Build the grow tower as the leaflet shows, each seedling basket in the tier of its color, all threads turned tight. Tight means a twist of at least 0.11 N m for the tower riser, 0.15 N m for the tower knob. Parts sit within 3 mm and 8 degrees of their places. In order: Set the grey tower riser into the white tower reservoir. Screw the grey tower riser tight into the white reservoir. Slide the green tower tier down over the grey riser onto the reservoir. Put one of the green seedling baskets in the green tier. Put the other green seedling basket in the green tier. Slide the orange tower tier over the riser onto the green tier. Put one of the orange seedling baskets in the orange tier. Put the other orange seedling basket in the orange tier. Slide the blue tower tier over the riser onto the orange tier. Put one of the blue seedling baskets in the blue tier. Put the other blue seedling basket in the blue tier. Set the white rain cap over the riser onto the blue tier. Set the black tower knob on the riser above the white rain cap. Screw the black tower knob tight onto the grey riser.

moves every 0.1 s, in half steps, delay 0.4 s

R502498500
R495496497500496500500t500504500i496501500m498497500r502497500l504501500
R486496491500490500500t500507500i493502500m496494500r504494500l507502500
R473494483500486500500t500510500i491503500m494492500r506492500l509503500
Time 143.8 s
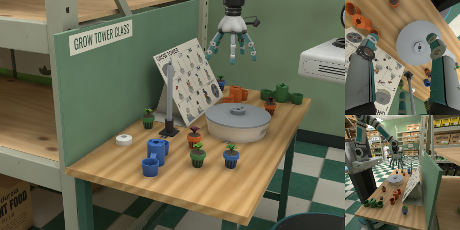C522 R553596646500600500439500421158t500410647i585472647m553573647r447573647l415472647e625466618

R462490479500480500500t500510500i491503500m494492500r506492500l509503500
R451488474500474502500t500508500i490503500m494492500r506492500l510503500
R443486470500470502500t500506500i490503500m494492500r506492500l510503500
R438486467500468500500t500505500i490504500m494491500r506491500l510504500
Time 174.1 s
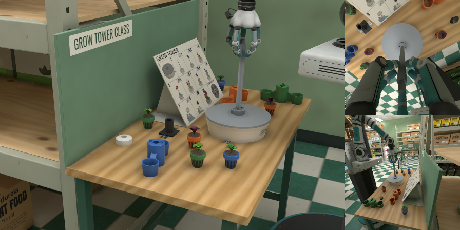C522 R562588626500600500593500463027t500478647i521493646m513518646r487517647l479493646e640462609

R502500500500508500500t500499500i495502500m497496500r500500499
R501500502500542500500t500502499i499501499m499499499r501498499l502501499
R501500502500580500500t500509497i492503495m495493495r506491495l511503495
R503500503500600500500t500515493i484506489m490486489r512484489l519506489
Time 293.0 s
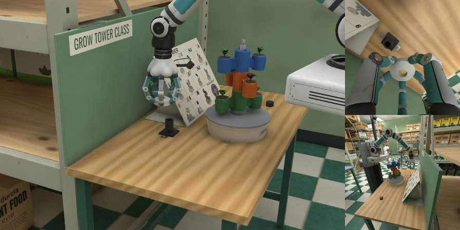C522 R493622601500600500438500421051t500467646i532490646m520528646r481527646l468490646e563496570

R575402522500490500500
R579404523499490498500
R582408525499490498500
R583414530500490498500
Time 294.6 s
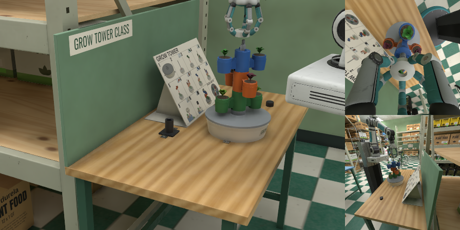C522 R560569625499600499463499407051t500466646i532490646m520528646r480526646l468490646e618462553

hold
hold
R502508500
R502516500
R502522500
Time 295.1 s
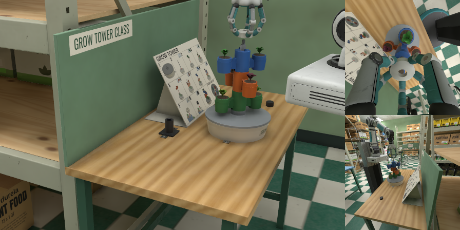C522 R562569626500600500463500407051t500466646i532490646m520528646r480526646l468490646e618462553

R500522498
R500524498
R502524499
R504522501
R502520500502500500500
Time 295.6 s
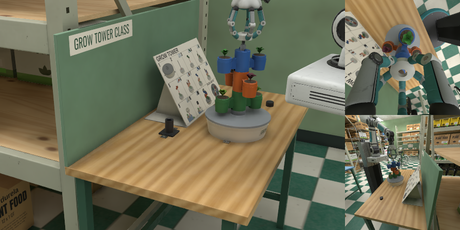C522 R562572626500600500463500407051t500466646i532490646m520528646r480526646l468490646e617462555

R502520500
R502518499
R502510499
R502504499
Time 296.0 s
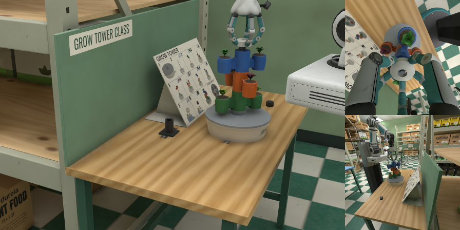C522 R561578625500600500463500407051t500466646i532490646m520528646r480526646l468490646e615463557

hold
hold
R502498500t500513495i484506493m491485493r510487494l517504494
Rt500504498i494502498m497495498r503495498l506501498
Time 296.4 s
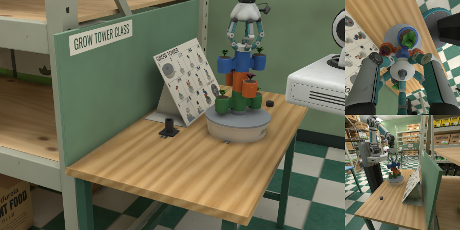C522 R561581625500600500463500407051t500466646i532490646m520528646r480526646l468490646e614463558

Rt500499500i501500500m500500501r499500500l499500500
Rm500501500
Rr500501500
R502496500t500499500i501500500m500500499r500501500l500500499
R502476500t500498500m501501500r499501500l499500500
R504454501i501500500l499499500
R509442512500498500500
R515444532500496500500
R523468561500494500500i501500500m501500500r500501500l499500500
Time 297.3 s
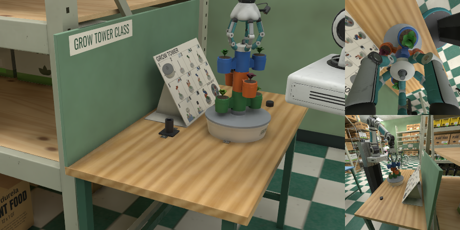C522 R561581626500600500463500407055t500464647i534489646m521530647r479528646l466489646e614463558

R531500585498494500500
R536532601498492500500i501499500r500502500
R542554602500490500500m501501500
R546572593502490500500
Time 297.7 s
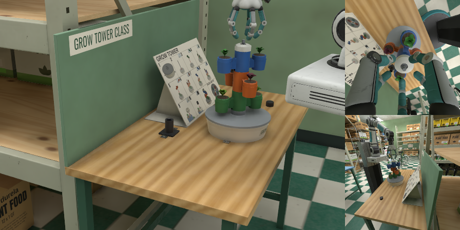C522 R563570629500600501464501407057t500462647i534489646m521530647r478529646l465488646e617462555

R549584581502490500500
R551592571502492499500
R552596566504492499500
R551598561504492501500
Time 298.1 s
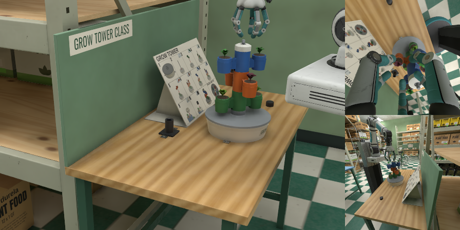C522 R570576649500600499470499405059t500462647i535488646m522530647r478530646l464489646e613466569

R552598559502492500500
R552600557502492500500
R550600559502492500500
R550600559502492499500
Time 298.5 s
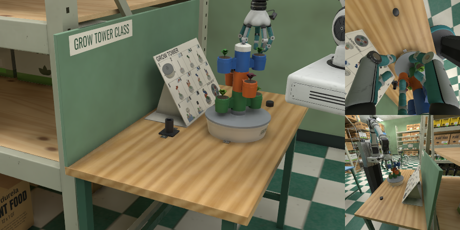C522 R581595665500600499476499403060t500462647i536488646m523531647r478531646l464489646e610475586

R552600557502492499500
R550596557504492501500
R549592555504492501500
R540576546502494500500
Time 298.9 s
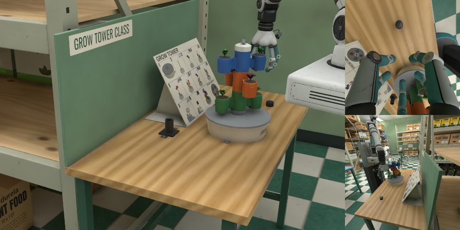C522 R592617678500600499482499402060t500462647i536488646m523531647r478531646l464489646e611488603

R531560536502496499500
R519538523502496499500
R513524513
R506510508
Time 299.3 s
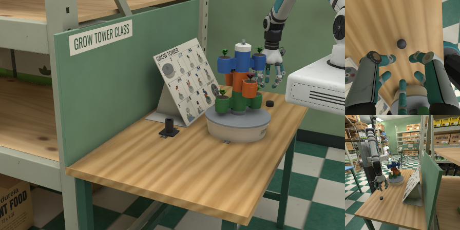C522 R602638691500600499488499401060t500462647i536488646m523531647r478531646l464489646e615505617

R504504501
hold
R500498498
hold
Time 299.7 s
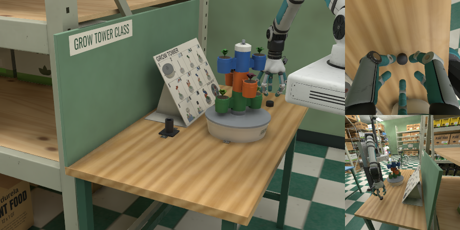C522 R608648697500600499491499400060t500462647i536488646m523531647r478531646l464489646e617515623

hold
hold
hold
R499496498
R497496495
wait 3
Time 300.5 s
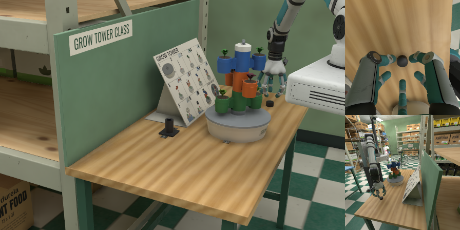C522 R608649697500600500491500400060t500462647i536488646m523531647r478531646l464489646e617516623

R500514498500498500500t500504500i497501500m498497500r501498500l503501500
R500530498t500505500i496502500m497496500r502496500l504501500
R500540498t500505500i496502500m497496500l504501500
R500540498t500504500i496502500m497496500r503497500l504501500
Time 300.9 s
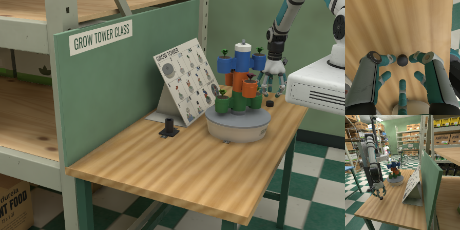C522 R608648697500600500491500400060t500462647i536488646m523531647r478531646l464489646e617516623

R501532496t500501500i499500500m499499500r501500500l501500500
R500520498t500506498i492502497m495493497r505494497l508503497
R500508498t500501500i499500500m499499500r500499500l501500500
R500502498t500501500i498501500m499498500r501499500l501500500
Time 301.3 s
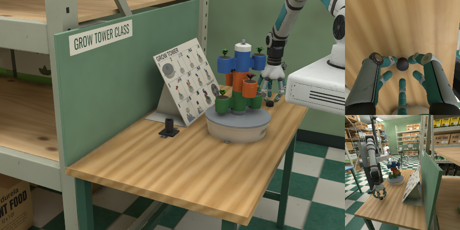C522 R608655697500600499492499400051t500468647i532490646m520527647r480527646l468490646e617520625

Rt500505498i493502498m496494497r504494498l506502498
Rt500499501i501500501m501501501r500500501l499500501
hold
Rm503504502
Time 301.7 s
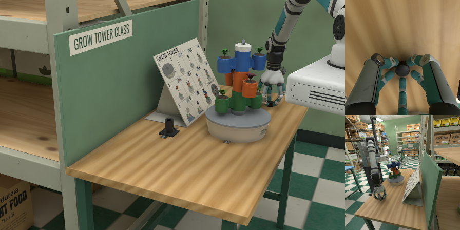C522 R608659697500600500492500400042t500472646i527491645m517523645r483524645l473491645e617524626

Rt500501501i500500501m500500501r500500501l500500501
Rt500506500i495501500m497496500r502496500l504501500
Ri495502500r503496500
Rt500507500i495502500m496495500r503496500l505502500
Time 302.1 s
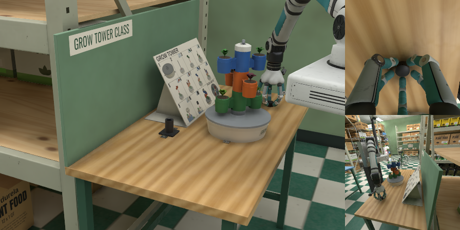C522 R608660697500600500492500400043t500471647i528491646m517524647r483524646l472491646e617524626

Rt500506500i495502500m497496500r503496500l505502500
Rt500506500i495502500m497495500r503496500l505502500
Rt500501499i494502500m500499499r500499500l505502500
Rt500504498i497501499m498497498r502497499l502500499
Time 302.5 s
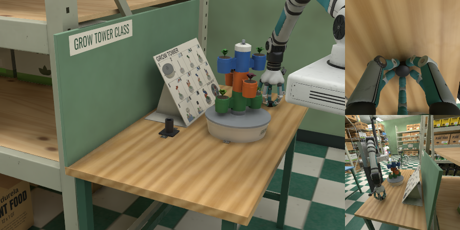C522 R608660697500600500492500400035t500476647i524492647m515521647r484521647l475492646e617524626

Rt500510495i489503494m492490494r507490494l510503495
Rt500516492i482506488m487483489r512483489l517505489
R500496498t500519490i477507486m485479486r515480486l522507487
R499478496
R494454490i478506487
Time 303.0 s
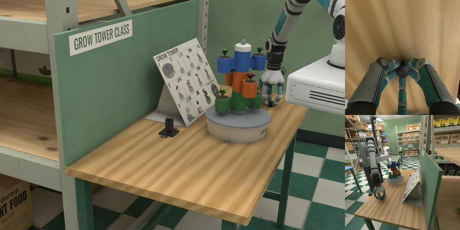C522 R608659697500600500492500400031t500478648i521493648m514520647r485520648l478493647e617524626

R479426477502496500500
R466410459500492500500l520507488
R457402447500488500500
R454402442500488500500
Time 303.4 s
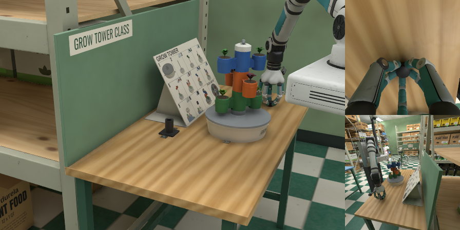C522 R608658697500600500492500400028t500480647i520494646m513519647r486519646l480494646e617523626

R454402442498488500500
R454402442498486500500
R454402442498486501500
R456402441498486501500
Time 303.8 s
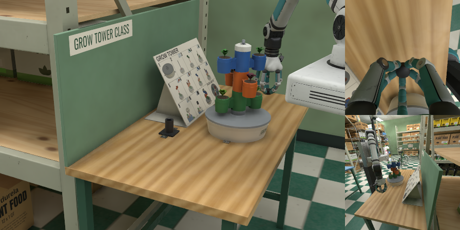C522 R601641690500600501497501400028t500480647i520494646m513519647r486519646l480494646e614506618

R457402437498486500500
R458404435498484500500t500517491r516481487
R458404435500484500500
R460404435500484500500
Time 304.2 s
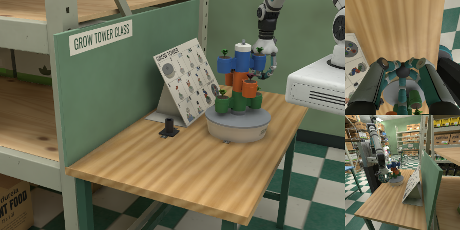C522 R591620677500600501507501400028t500480647i520494646m513519647r486519646l480494646e611488604

R462404434498486500500
R463408432498484501500
R462412425498484501500
R463418421498482500500
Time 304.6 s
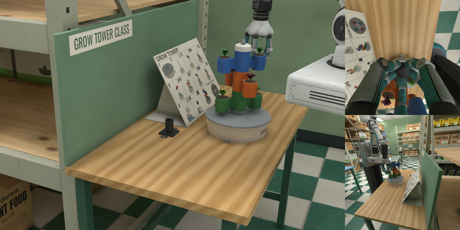C522 R582599664500600501518501402028t500480647i520494646m514519647r486519646l480494646e610475587

R460432417498480500500
R460448415498480500500
R466470426498484500500
R472486442498486501500
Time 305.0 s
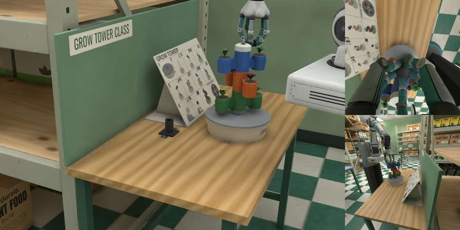C522 R573580649500600501529501404028t500480647i520494646m514518647r486519647l480494646e613466569

R480496461498490501500
R487500474498494500500
R495500486
R499500494498498501500
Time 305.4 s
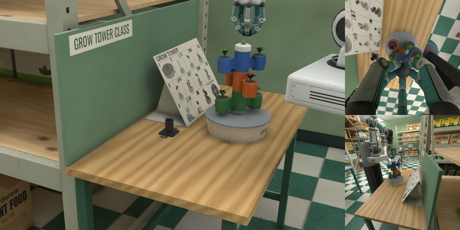C522 R565569634500600501541501409028t500480647i520494646m514518647r486519647l480494646e617463556

hold
R502498500
Rm484481487l520505489
hold
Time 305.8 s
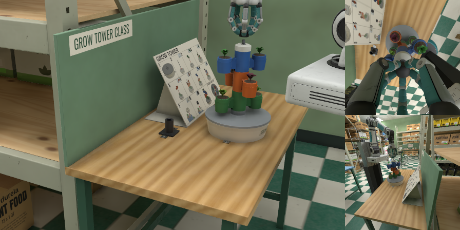C522 R561569626501600500547500412028t500480647i520494646m514518647r486519647l480494646e618462553

hold
hold
R504500501
R505500503
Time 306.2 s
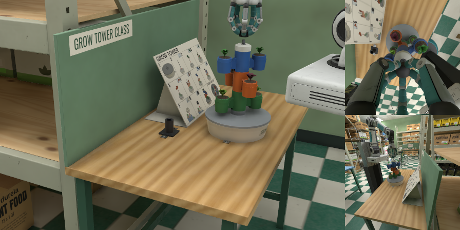C522 R561568625500600500547500412028t500480647i520494646m514519647r486519647l480494646e618462553

hold
R502498500502500500500
Rr516482486l520506488
hold
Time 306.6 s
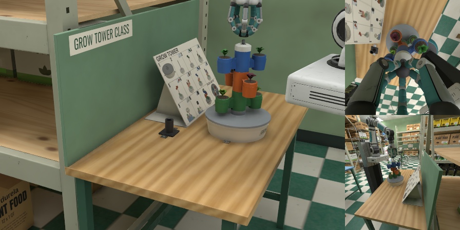C522 R561569625500600500547500412028t500480647i520494646m513519647r486519647l480494646e618462553

R502502500
R502506500
R502508500500504500500
R502508500500512500500
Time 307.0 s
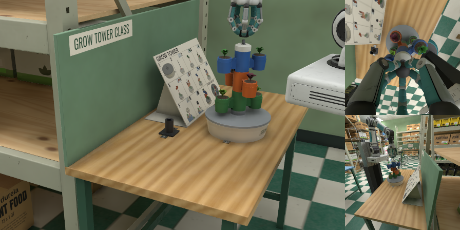C522 R561569626500600500547500412028t500480647i520494646m513519647r486519647l480494646e618462553

R504508501500526500500
R504508501500542500500
R504508499500554500500
R502506499500562500500
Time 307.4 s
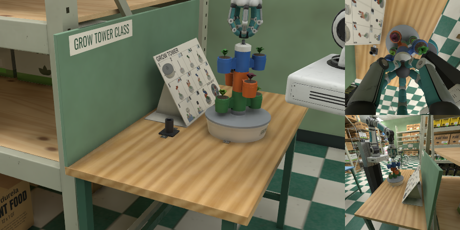C522 R561570626500600500547500412028t500480647i520494646m513519647r486519646l480494646e618462554

R502506499500560500500
R504506501500552500500
R504506501500538500500r517482487l519507489
R502504499
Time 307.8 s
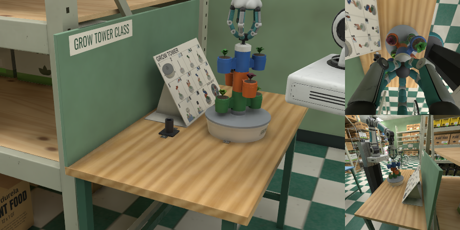C522 R562572626500600500519500402028t500480647i520494646m513519647r486519646l480494646e617462554

R502504499500504500500
hold
hold
R502502499
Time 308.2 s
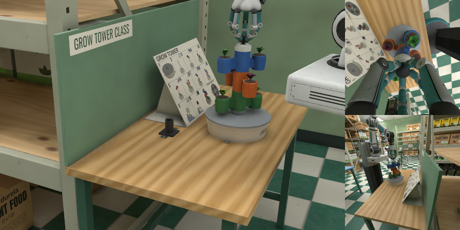C522 R562573626500600500481500402028t500480647i520494646m513519647r486519646l480494646e617462555

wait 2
R502502499500544500500
R502502499500588502500
R502502499500608502500
R502502499500610500500m484481486r516481486l520505488
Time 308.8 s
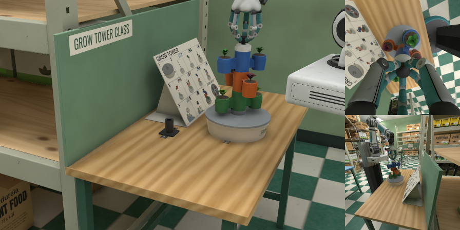C522 R562574626500600500479500402028t500480647i520494646m513519647r487519647l480494646e617462555

R502502499498610500500
R502502499498608500500
R502502499500608500500
R500502498500608500500i479509487m482482486r515480486l520504489
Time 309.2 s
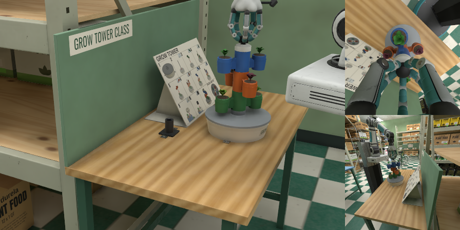C522 R562574626500600500434500425028t500480647i520493646m514518647r487520647l479495646e617462555

R500502498500608500500
R502502499500606500500
R502502500500604500500
R500502500500604500500
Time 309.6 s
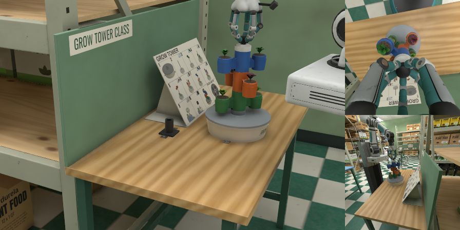C522 R562574626500600500400500506028t500480647i520493646m514518647r488520646l480495646e617463555

R500502500500604500500
R502502500500604500500
R502502500500604500500
R502502500500604500500
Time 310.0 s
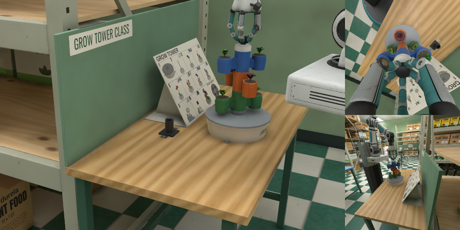C522 R562574625500600500433501574028t500480647i520494646m513519647r487519647l480494646e617462555

R502502500500604500500
R502502500500604500500
R502502500500606500500
R502502500500608500500
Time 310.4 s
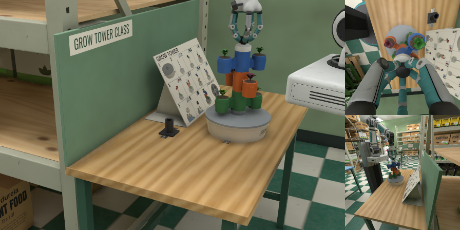C522 R561574625500600500503500600028t500480647i520494646m513519647r487519647l480494646e617462555

R504502501500608500500
R504502501500608500500
R504502501498610500500
R504502501498610500500
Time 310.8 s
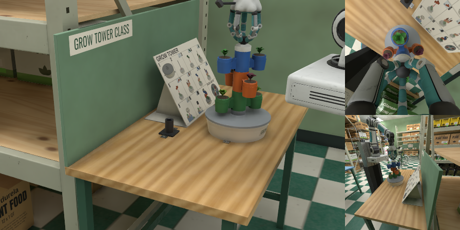C522 R561574625500600500572500569028t500480647i520494646m513519647r487519647l480494646e617462555

R504502501500610500500
R504502501500608500500
R504502499500584500500
R504502499500542500500
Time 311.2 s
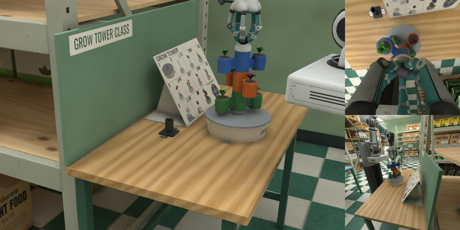C522 R561574626500600500600500496028t500480647i520494646m513519647r487519647l480494646e617463555

R502502499498512500500
R502502499498502500500
hold
hold
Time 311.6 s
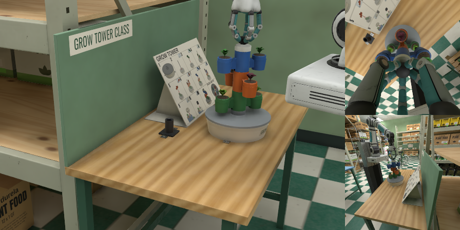C522 R561574626500600501576501435028t500480647i520494646m513519647r486519647l480494646e617463555

R504500499500498500500t500509496i489504494m491490494r508490494l511502495
R504498499500496500500t500501500i499500500m500499500r500499500l501500500
Rt500499500i501500500m500501500r500501500l499500500
R502498499m500501500r500501500
Rt500500499i500500499m500500499l500500499
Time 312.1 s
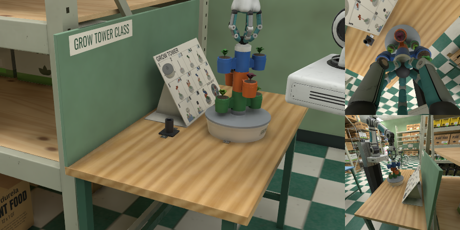C522 R561574626500600500575500433028t500480647i520494646m513519647r486519647l480494646e616463555

Rt500500499i501500499m500501499r500501499l499500499
Rt500495499i504499499m503504499r498504499l496499499
R502498499500492500500t500492499i506498500m504505500r496506499l493498500
R502498500500458500500i505498500m503503500r497504500l495498500
R502498500500420500500t500498500i502499500m501500500r499501500l498499501
R502500500500402502500i500499500m499499500r501498500
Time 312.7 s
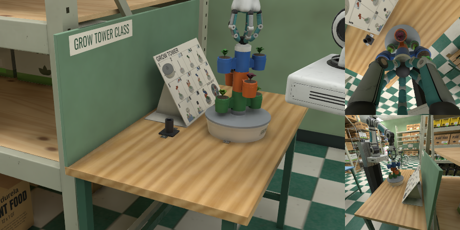C522 R561574626500600500576500435032t500478647i522493647m515520647r485520647l478493646e616463555

R502500499500396502500
R502498499500394500500
R502498500502394500500
R502498500500394500500
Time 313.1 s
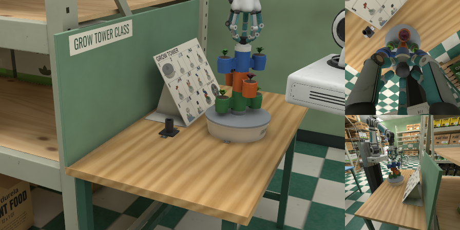C522 R561574626501600500592500460044t500470646i527491646m518524647r482525646l472491646e616463555

R504498499500394500500
R502498499500394500500
R502500499500394500500
R502500500500394500500
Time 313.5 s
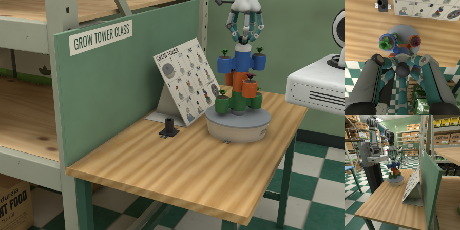C522 R561574626500600500596500527041t500471646i527491646m517523647r483523646l472491647e617463555

R504498501500394500500
R504498501500394500500
R504498499500394500500
R502500499500394500500
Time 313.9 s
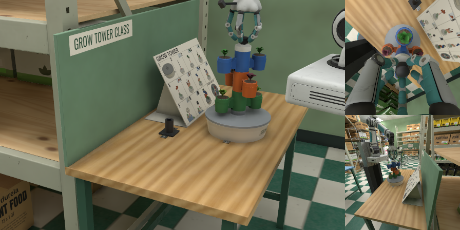C522 R561574625500600500540500592041t500471646i527491646m517523647r483523646l472491647e617463555

R502500500500394500500
R502498500500392500500
R504498501500394500500
R504498501500394500500
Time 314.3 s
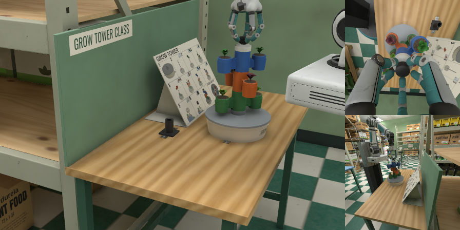C522 R562574626500600500463500593041t500471646i527491646m517523647r483523646l472491647e617462555

R502500500500394500500
R502498500500394500500
R502498500500394500500
R502498500500394500500
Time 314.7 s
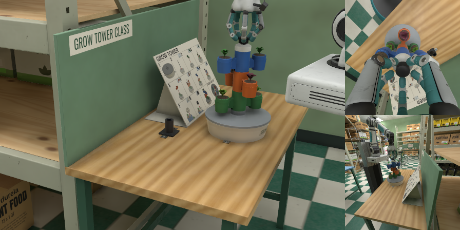C522 R562574626500600500408500539041t500471646i527491646m517523647r483523646l472491647e617462555

R502500500500394500500
R502500500500394500500
R500498500500394502500
R500498500500394502500
